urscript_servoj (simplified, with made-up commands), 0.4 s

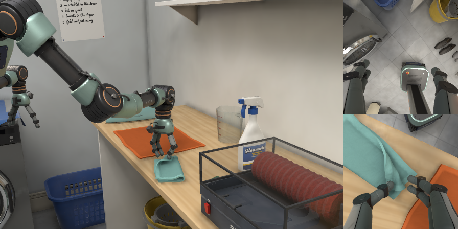R joints 17 31 69 31 -89 -81, 486 -475 835, 0 1 -100, 35 94 1, 28, tips 0 -23 145, 12 22 147, -12 22 147. L joints 24 0 79 0 -104 90, 544 237 888, 0 0 -100, 0 -100 0, 126, tips 0 75 145, 12 -74 147, -12 -74 147. Torso joints 810. Camera -739 -962 1352, 91 33 -26, 34 -94 -3
right: servoj([0.2921, 0.5461, 1.2026, 0.5343, -1.5462, -1.4068])
right: rq_move(199)
right: set_thumb([0.000, -0.023, 0.145])
right: set_index([0.012, 0.022, 0.147])
right: set_middle([-0.012, 0.022, 0.147])
left: servoj([0.4212, 0.0004, 1.3872, -0.0006, -1.8079, 1.5710])
left: rq_move(0)
left: set_thumb([0.000, 0.075, 0.145])
left: set_index([0.012, -0.074, 0.147])
left: set_middle([-0.012, -0.074, 0.147])
set_torso([0.810])

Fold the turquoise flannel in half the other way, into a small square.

right: servoj([0.2399, 0.6101, 1.3453, 0.5990, -1.6293, -1.2852])
right: set_index([0.012, 0.022, 0.146])
right: set_middle([-0.012, 0.022, 0.146])
left: servoj([0.4205, 0.0000, 1.3887, -0.0010, -1.8085, 1.5711])
